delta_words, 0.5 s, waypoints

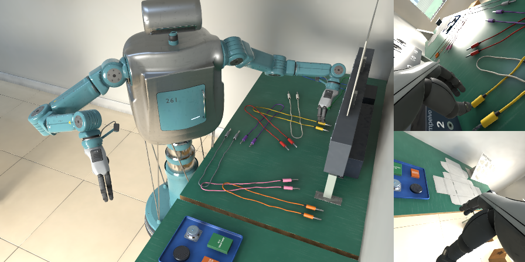R -335 879 848, 0 100 0, 29 0 -96, 96, tips 15 -12 123, 21 106 124, 4 106 125. L 545 1047 1398, 4 100 -8, 51 5 86, 24, tips 15 -28 124, 21 -66 126, 4 -67 125. Base. Camera 1114, -3 62 79, 100 4 0

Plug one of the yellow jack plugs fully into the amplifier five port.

R right 0 tipaway 0 L left 7 down 54 away 2 cw 1t500500500i500500499m500500500
